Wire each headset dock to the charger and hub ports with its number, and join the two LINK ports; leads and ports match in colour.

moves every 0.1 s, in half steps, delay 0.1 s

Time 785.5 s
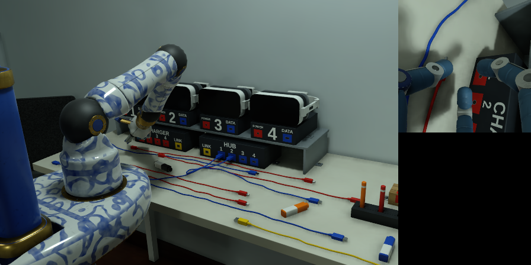C519 R426639645454559567555460573031t500477647i520512647m480512647e489561541

R535504497502468501500e546678443
R528510492501468503500
R523518488501474503500
R519520487501480503500
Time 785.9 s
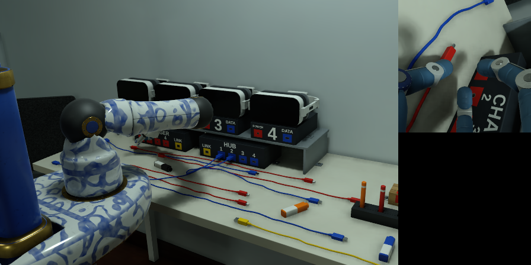C519 R432641644440558555537459583031t500477647i520512647m480512647e494589532

R511512491
R503504497500496500500
hold
hold
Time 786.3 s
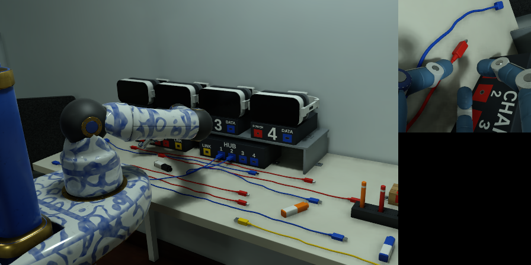C519 R434643642436557551531459586031t500477647i520512647m480512647e493592532

R481502513500494500500i499499500
R462506526500488500500
R455510529501486498500
R458512524501488498500
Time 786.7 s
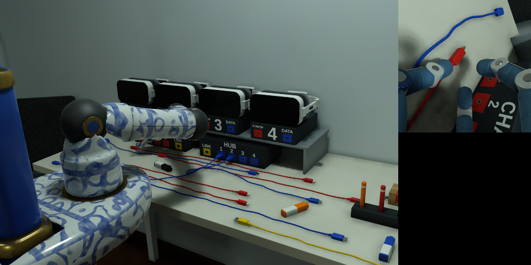C519 R428644645433557547526459588030t500477647i520511647m480512647e487593538

R469516517500492500500
R480520510
R492512506
R497504501
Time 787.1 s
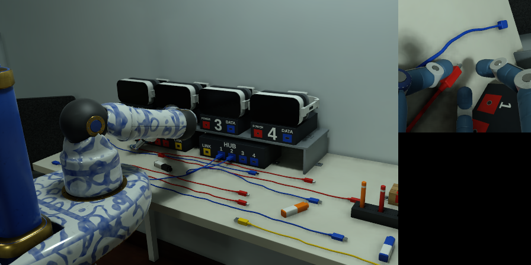C519 R422648648430557543521459589030t500477647i519511647m480512647e481595543

hold
hold
hold
R500502500
R500506500e499494502
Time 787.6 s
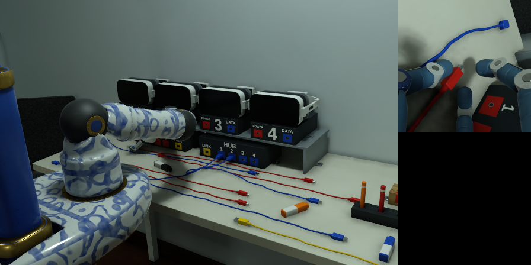C519 R422648649431557543522459589030t500477647i519511647m480512647e481595543

R500508500e499494504
R500508500e499494502
R500506500
R500508500
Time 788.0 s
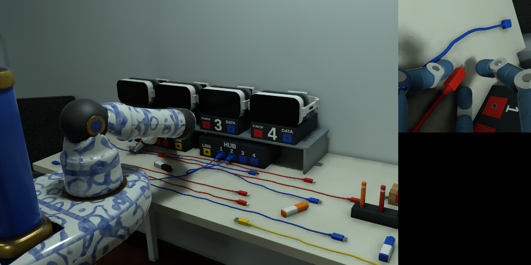C519 R422650649430557543522459589029t500478646i519511647m480512647e481594543

R500498500
hold
hold
R500500500
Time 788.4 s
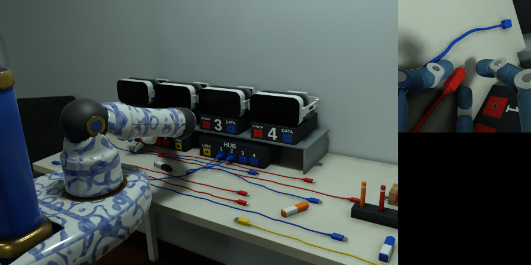C519 R422650649431557543522459589029t500478647i519511647m480512647e481593543

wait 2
R502504501t500505500i495497500m505497500
R502508501t500511500i491495500m510494500
R500510500t500503499i495497498m505497498
R499508502t500508497i488493494m512493494
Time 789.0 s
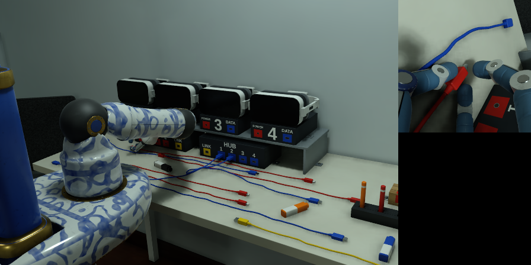C519 R422651649431557543522459589014t500486646i513508647m487508647e481594543

R500506500t500512494i482490489m517489489
R500506500t500513494i482490490m517489490
Ri488493493m514488491
Ri492495495m515487490
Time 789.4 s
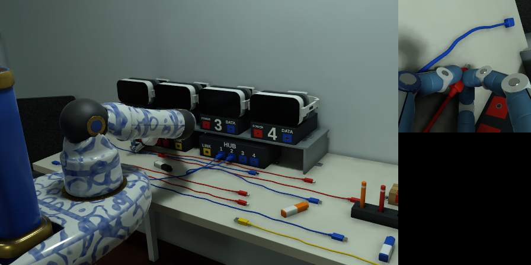C519 R422651649430557544522459589004t500489644i504503641m490509645e481594543

hold
hold
R496492494
R491480489m514486490
R490472486t500509496i495497497m511487492
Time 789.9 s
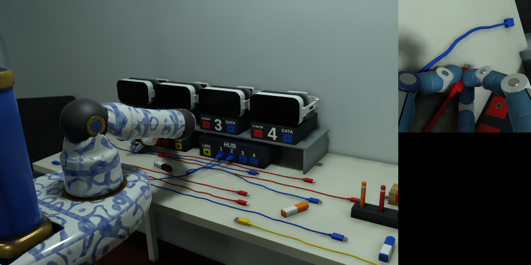C519 R422650648431557543522459589003t500488644i503502641m490508645e482593542

R490470486t500507497i498499499m509489494
R495458490500502500500
R502448494500508500500m509489493
R502460492500520500500e531458483
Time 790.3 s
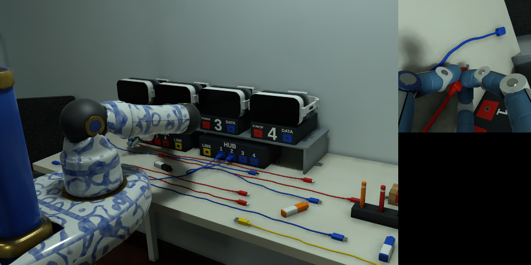C519 R420642646432557545523459588004t500487645i503502641m489508646e487586540

R502476492499530502500
R503484490501532503500
R502490488501534503500i499499500m508488494
R501496484499534502500
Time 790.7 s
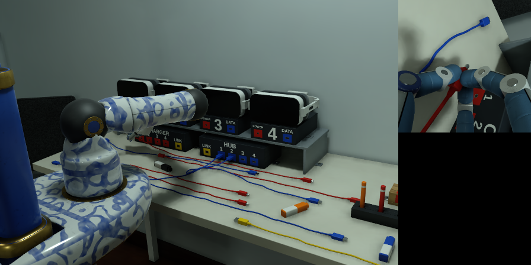C519 R422637645443557559542459581004t500487645i503502641m489507646e492570538

R502500482499532502500t500510495i497498498m510487492
R507498485499534502500t500511494i495497497m512486490
R514496490499538502500t500513493i494497496m514485489
R516498490500538500500
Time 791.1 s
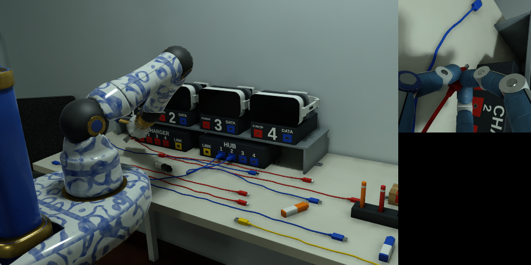C519 R423636642458556572562459567003t500487645i502501641m489507646e473540546

R514502490501538498500t499513493
R509506490501536498500t499513493m513485489
R508508490500536500500
R508510490500536500500
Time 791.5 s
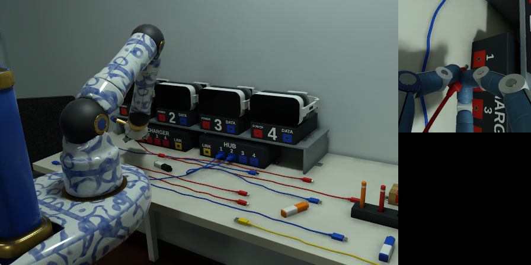C519 R427636640479555581578459548003t500487645i502501641m489507646e457531550

R508510490501538498500
R508510490501536498500
R507510492500536500500t499514493i496498497m513484489
R506512494500536500500
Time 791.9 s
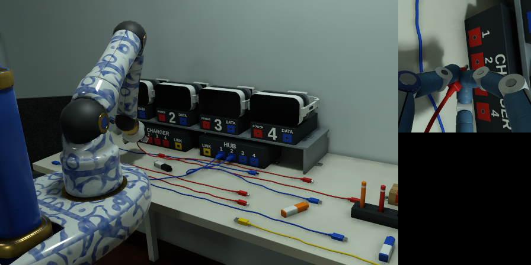C519 R431637638502554584588458524003t500487645i502501641m489506646e446530553

R506514496500536500500
R507516498500536500500
R507516498499536497500t499514492i497498498
R506514500499536497500
